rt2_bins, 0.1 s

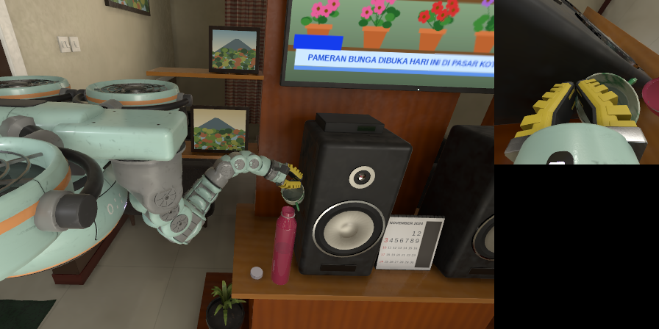R 629 317 407, 89 13 -43, -24 -68 -69, 0. Camera 433 -477 844, 2 90 -43, 100 -1 4

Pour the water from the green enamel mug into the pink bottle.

0 128 128 128 128 128 128 255
